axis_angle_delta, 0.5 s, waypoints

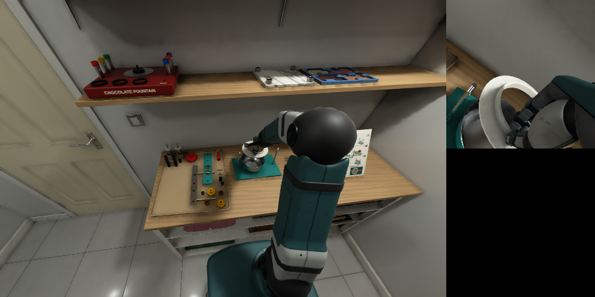R 584 -94 204, -1 0 -100, 98 -20 -1, 0, tips 15 39 124, 20 52 125, 3 52 125. Base. Head -7 44. Camera 22 162 801, 72 -9 -69, -13 -99 0

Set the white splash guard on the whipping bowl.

position: 0.4 -0.8 -6.0; rotation: 0.14 -0.46 -0.88 0.9; thumb: 0.0 1.7 -0.7; index: 0.0 -1.1 -0.5; middle: 0.1 -0.7 -0.4
base: 0.0 0.0 0.0
